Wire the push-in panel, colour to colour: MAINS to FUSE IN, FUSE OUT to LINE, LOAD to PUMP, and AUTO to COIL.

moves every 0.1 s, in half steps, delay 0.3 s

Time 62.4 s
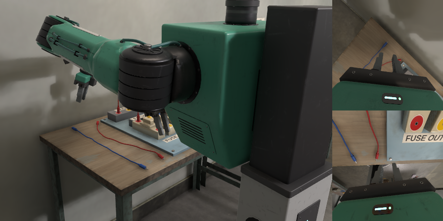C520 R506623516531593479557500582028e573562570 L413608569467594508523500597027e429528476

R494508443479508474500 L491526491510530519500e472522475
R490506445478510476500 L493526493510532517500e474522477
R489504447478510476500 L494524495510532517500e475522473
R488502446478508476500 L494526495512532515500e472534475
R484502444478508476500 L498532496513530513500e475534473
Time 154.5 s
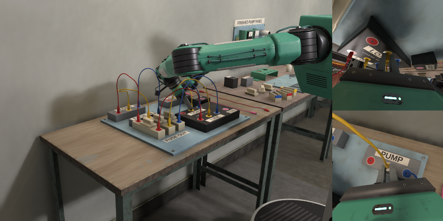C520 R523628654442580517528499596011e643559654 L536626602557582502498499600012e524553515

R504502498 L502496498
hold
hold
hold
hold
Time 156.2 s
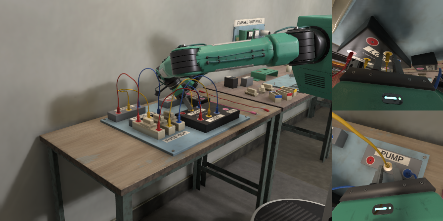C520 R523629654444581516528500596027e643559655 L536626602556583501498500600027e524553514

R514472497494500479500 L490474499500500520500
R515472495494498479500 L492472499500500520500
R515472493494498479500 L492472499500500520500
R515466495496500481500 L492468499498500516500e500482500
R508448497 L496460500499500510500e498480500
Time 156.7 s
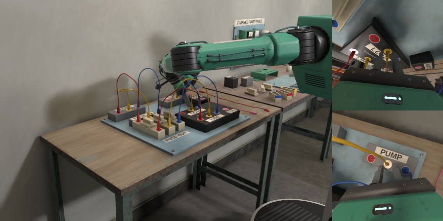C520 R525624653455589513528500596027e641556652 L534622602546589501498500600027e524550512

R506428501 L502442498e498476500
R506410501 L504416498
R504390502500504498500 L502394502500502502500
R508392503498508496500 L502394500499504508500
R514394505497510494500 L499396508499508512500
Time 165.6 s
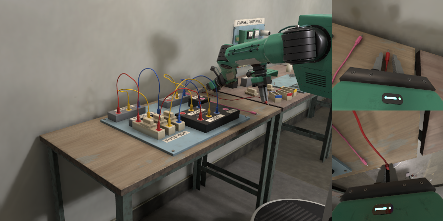C520 R638629641520594473581500559011e708555696 L561640721432555548558500582027e580566614

hold
hold
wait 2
R484488484502498502500e472490495 L498480496
R465476468506494505500 L497452492500498498500
R452458455511488507500 L491422475498492496500
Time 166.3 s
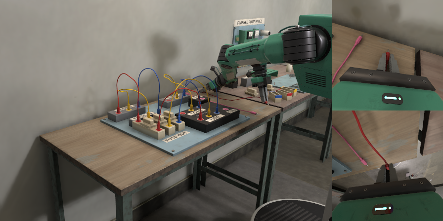C520 R638630641520594472581500559011e708555696 L561640721432556548558500582011e581566614

R449444448517482514500 L485412454495484493500e453434489
R445436452520478518500 L470414439493478489500
R442438458520476520500 L457426433492474485500
R435438463520476520500 L443438432492472483500
R431438467518476520500 L437444431490472481500
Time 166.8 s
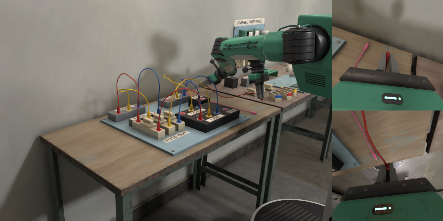C520 R629622634516597481575500566011e696550694 L560627716431559543553500585011e572555612

R429438468516476522500 L433450431490474479500
R425438468516476522500 L431452432492474477500e448470454
R421438470516474524500 L428460434493474475500e452474455
R417438471514474524500 L432464439493476473500
R414440473512474523500 L436470441493478471500
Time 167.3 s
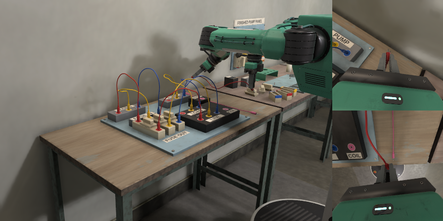C520 R612605624499600500559500581011e678538687 L545610698434572522532500595011e556543601

R412440473510476523500 L438472443495480469500
R411442471509476525500 L442476444497482468500
R409446470507476525500 L445480446497482468500
R408450472506476523500 L451484449499484468500e477500467
R406452474506476523500 L457488451499484468500
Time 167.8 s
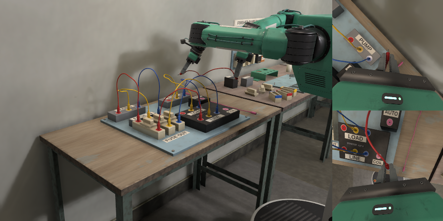C520 R588589617478597509538500592011e664528678 L527602682452588505511500599011e543538588

R404456472504476523500 L461490452499484468500
R403464470504476523500 L465494452501486468500
R401474468502476522500 L469498452504488466500
R401484466502476522500 L473502453504488466500
R403504464500478522500 L479504454504488466500
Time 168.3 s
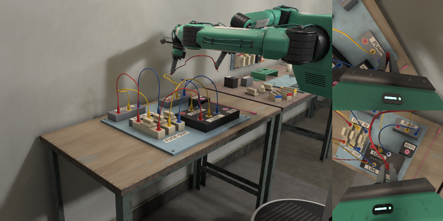C520 R562576609457590507517500599011e654523668 L514598668481598499495500600011e536539576

R411524463498478520500 L485508454504490466500
R428550462498478520500 L491512455506490466500
R445572464498478520500 L498516458506490464500
R467590468498478520500 L508518461506490464500
R485598474496480518500 L514522465508492465500
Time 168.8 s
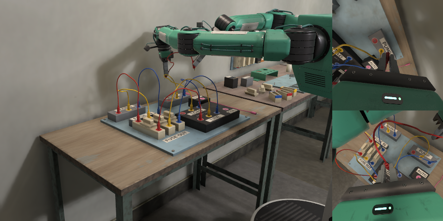C520 R536575600440580497495500600011e643529657 L506600656513599502484500599011e531544567

R496600483497482514500 L520528466508492467500e495534475
R501598488497484512500 L523534468508492467500e497534476
R503582490497490508500 L521538474506494477500
R505558494 L518538484503498486500
R504528498 L511522491
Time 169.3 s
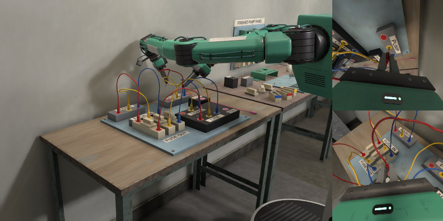C520 R526599592430570483476500597011e641548653 L508606646543589511476500597011e528552558

R504508500 L506506497500500498500
hold
R504498498
hold
hold
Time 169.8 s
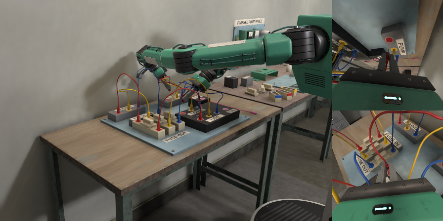C520 R526612591429567479471500596011e642557653 L511614642554583515473500596011e528558553

L506496501
R506496501 L506496503
hold
L504498500
R502498498
hold
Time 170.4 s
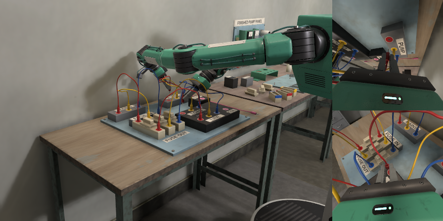C520 R527612591429567479471500596011e642557653 L511614642554583515473500596011e528558554

R504506500 L502504496
R506522503 L499516494
R506534505 L497526494
R504534502 L500528498
R502526500 L502524498
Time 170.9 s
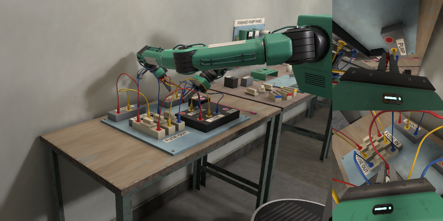C520 R527613591429567479471500596011e642557653 L511615642554583515473500596011e528558554

R502518498 L504518498
R502512498 L504512498
R502508498 L504508500
R504508500 L502508500
R504512500 L502512500
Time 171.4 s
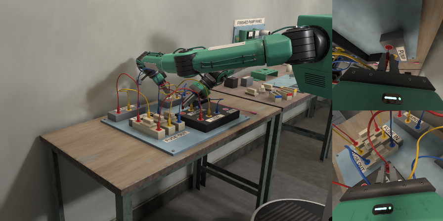C520 R527621592429567479471500596011e642562652 L510622642554583515473500596011e529562555

R502516500500500502500 L504516498
R502522498 L504518498
R502518498 L504518498
hold
hold
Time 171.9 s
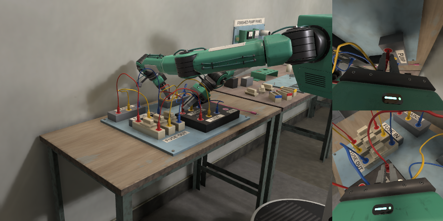C520 R527624592429567479471500596011e643564651 L510625642554583515473500596011e530563556

hold
R502520498 L504520498
R502528498 L504528498
R502534498 L504534498
R502536498 L504536498
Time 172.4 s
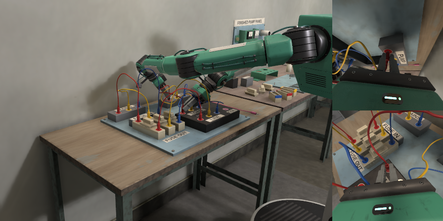C520 R527625592428566478471500596011e643565651 L510626642554582515473500596011e530564556

R502538498 L504538498
R502534498 L504534498498500504500
R502514498e497504494 L504518498e496498496
R502500498 L502504498
R502498498 L502500498
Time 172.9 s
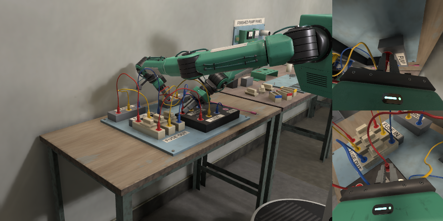C520 R527627592427565478471500596012e643567650 L510627642555582516473499596011e531566558

hold
hold
R504498498500500500516 L504500498500500502516
hold
hold
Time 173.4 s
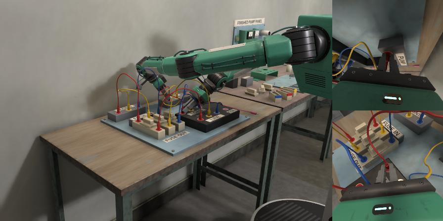C520 R527627592429567478471500596011e643566651 L510627642555582515473500596011e530564556

L502496498
R504486498502500498500 L500490498499500506500
R508468501502500496500 L496480498497500512500
R514448501503500492500 L492468495496498516500
R520434504503500488500 L492460495494500517500
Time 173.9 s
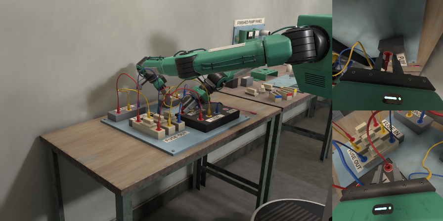C520 R527627592429567478471500596027e643566651 L510628642554583515473500596027e530564556

R524422504503500486500 L492448495494500519500
R529418507503500486500 L492438495494500519500
R535418508505500486500 L494430497496500516500
R541420510506500485500 L498424498e494460499
R537438510503500486500 L500438498
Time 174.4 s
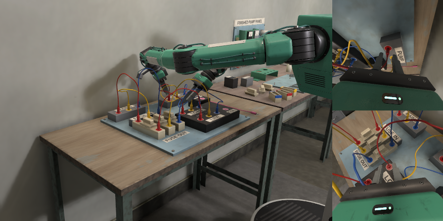C520 R531611593436574480471500596027e642554654 L507618641540591512473500596027e527558552

R520470504 L502468498
R506494501
hold
L502498500
R504496498
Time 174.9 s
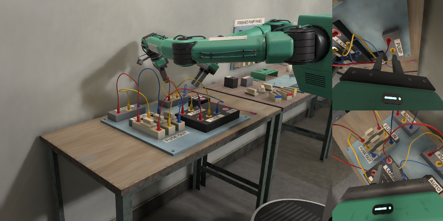C520 R538596595443581483471500596027e644540659 L507604641536593510473500596027e526550550

R504478500 L504482498
R502452500 L504462498
R502426500503504494500 L502442498500502502500
R506410499503510488500 L502430498500506504500
R520418504504516480500 L504430500497512508500
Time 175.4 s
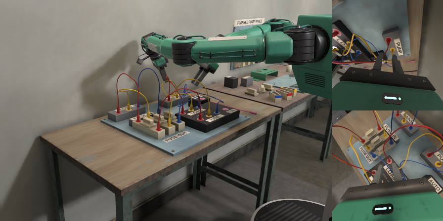C520 R538594595444581483471500596027e644539659 L506602641536593510473500596027e526549550

R537440512507520475500 L506436505497518514500
R556476522505522472500 L512450515496522516500
R569508529503522472500e504488504 L522466524499524514500e510472537
R575530534503522470500e512504517 L527488535499522514500
R573536532503522470500 L530504541498522516500
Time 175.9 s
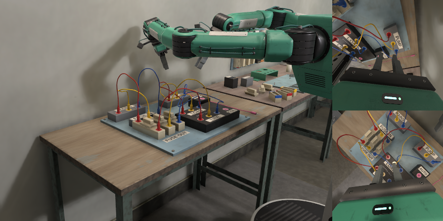C520 R543575597455589493484500599027e643525655 L507586641530595505483500599027e526542552

R571538530501522470500 L530518541500522516500
R570538527499520470500 L530526539500522516500
R567536529497520470500 L528528539503522514500
R568536527497522472500 L528530541503522514500
R566536525497522472500 L528534541502520516500
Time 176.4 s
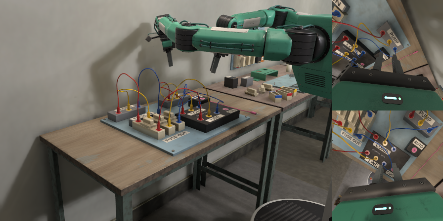C520 R562584605481598501504500600027e646523659 L513586651517599499504500600027e528538561

R564534527495522469500 L530534541502520516500
R564534525493520469500 L530532543505520515500
R562534525491520471500 L529532545507522515500
R562534525491520473500 L529534545506522517500
R560532524491520473500 L530536543506520517500
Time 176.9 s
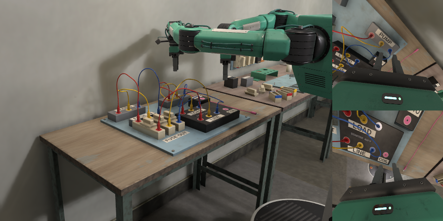C520 R579594613508600498524500597027e650528665 L520595663503600499524500597027e532541570

R558530522489520471500 L531534546507520515500e522514537
R556532522487520470529 L531534548507520515529e526510541
R556532522487520472500 L533534550508520515500
R556532522487520474500 L535534550508522515500
R552532522485520474500 L535534550508522515500
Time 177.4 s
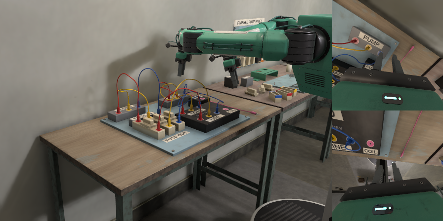C520 R594603619532593485542500591027e656536672 L527605675489599505542500591027e537544579

R550530521485520474500 L535532554511520513500
R548530519482520476500 L535532554511520513500
R546532519482520476500 L537530554511520513500
R546538521480520476500 L540528556511518513500
R544546521480518478500e535548514 L540526556509514509500
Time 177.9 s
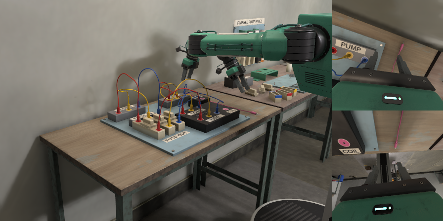C520 R608612625549580465558500581056e664547678 L536615690479596516559500581056e544548588

R533550513488512485500 L530518541506508505500e537514534
R520546504495506493500 L514506518e522502522
R508530497 L504496502
hold
hold
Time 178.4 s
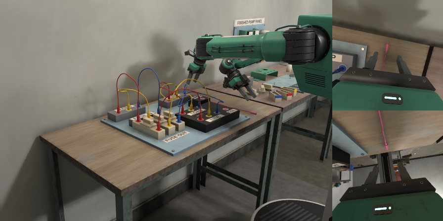C520 R618624630555564446570500572056e673560682 L544622703473593525569500573056e553553597

R502498500500500500500
hold
hold
hold
L500498496
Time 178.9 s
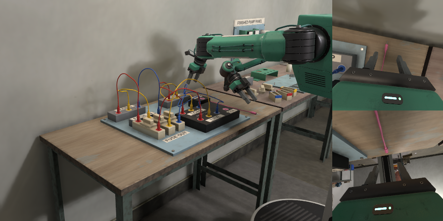C520 R619626629555563446570500571056e674562682 L544622703473593525569500573056e553553598

hold
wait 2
R507518495500500500471
R511536493500498500500
R513544493
R511540493
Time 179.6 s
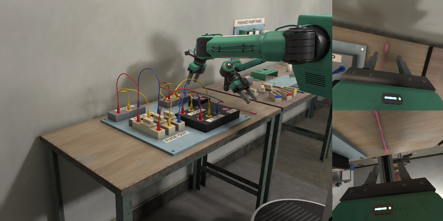C520 R619626629555563446570500571056e674562682 L544622703473593525569500573056e553553597

R511536495500498500500
R506530497
R502528498
R502526498
R502516498
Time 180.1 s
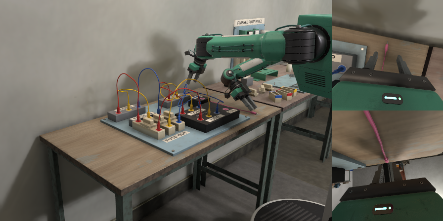C520 R621637628556563446569500572027e674568680 L544622703473593525569500573056e553553597

R502508498502500502473
hold
hold
hold
hold
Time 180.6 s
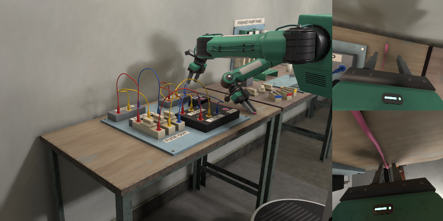C520 R622641628557563447569499572015e673570679 L544621703473593525569500573056e553553597

hold
R500492496502500504500 L500500500505500507500
R500478498505500509500 L498504502513500513500
R498470500513502513500 L496506502518500518500
R498476502520502520500 L496506502520500520500
R496482504522500522500 L496506504522500522500
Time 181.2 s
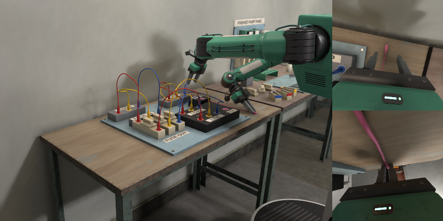C520 R621640628556564447569500573011e674570680 L544622703470591528569500573056e553553597

R495482506522500522500e510458517 L494506503522500524500
R493482505522500522500e508458515 L496506504522500522500
R492484503522500522500e509460513 L498504502522500522500
R492484503522500522500 L500504502522500522500
R491484505522500522500 L500506502522500522500
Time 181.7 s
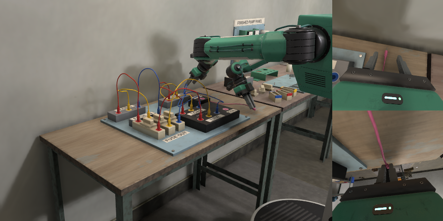C520 R620635629541582460569500572011e678560685 L542624704453577544569500573056e549554593

R493484505518500520500 L500506500518500518500
R496486502513500513500 L502502500513500513500
R498492500505500507500 L500500500e507504507
L502500500502500502500
hold
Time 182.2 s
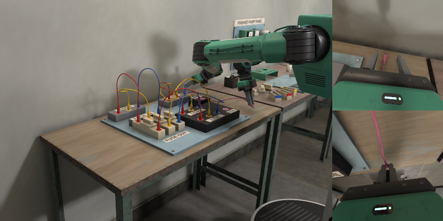C520 R618631630524594477569500572011e680550688 L541626705441558556569500573056e549559592

hold
hold
hold
R500498498
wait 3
L496514502500502500471
L489530505
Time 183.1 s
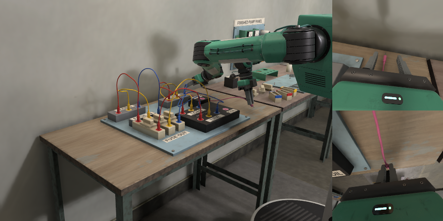C520 R617630630523595478569500572011e680549688 L542626706440556557569500573056e549559592

R500500500 L485540505500504500500
L487536507
L492532503
L498526502500502502500
L500524498
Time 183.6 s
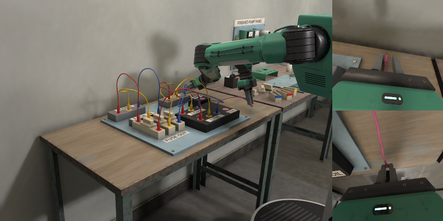C520 R617630631523595478569500572011e680549688 L539633707441556558570500571027e551562593

R502498498 L502522498
L502512498
hold
hold
L502504498500500498473
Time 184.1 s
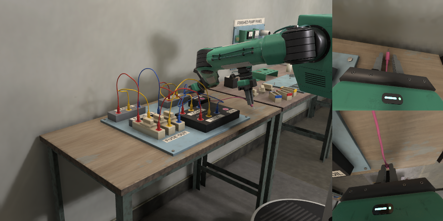C520 R617630630523595478569500572011e680549688 L538640707441555559571501571027e553567594

hold
hold
hold
hold
hold
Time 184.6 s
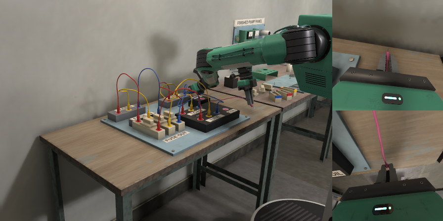C520 R617630630523595478569500572011e680549688 L537640707441555559570500571011e553567593

hold
R493490493506494505500 L504478498
R483480488509488509500 L505452494496500496500
R480474484513482513500 L504438478487496489500
R480472482514478518500 L508444463478494480500e473444487
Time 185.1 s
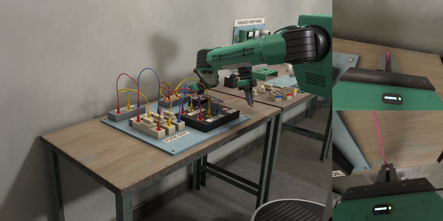C520 R617630630523595478569500572011e680549688 L538640707441555559571500571011e553567593

R480474484514476520500 L513452457475494473500e475446485
R477476486512476519500 L515458455475494471500
R475480485512476521500 L519464454475494471500
R474480483512476521500 L521466454475494473500
R474480481512476521500 L521468450473494471500
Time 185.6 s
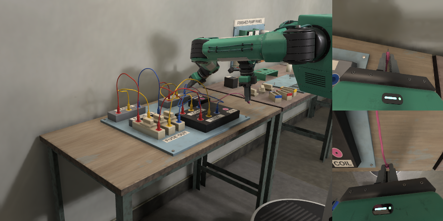C520 R611624627511599493554500584011e675543686 L540626700449572547568500573011e546555590

R474482481510476523500 L523468450475494471500
R472484481508476523500 L526472446475494471500
R472484481508476523500 L528474447475494471500
R470486481506476523500 L530474447475492471500
R472486481505474525500 L530476445477492471500
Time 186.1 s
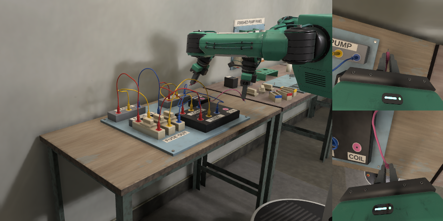C520 R603619622491600503534500594011e671537683 L545618687469591526564500577011e541548585

R472486481503474524500 L532478443477494469500e491494489
R470486481503476524500 L530480441477494469500
R470486479501476524500 L530482441477492469500
R470486479501476524500 L531484439477492469500
R472488479499476524500 L529486439477494469500
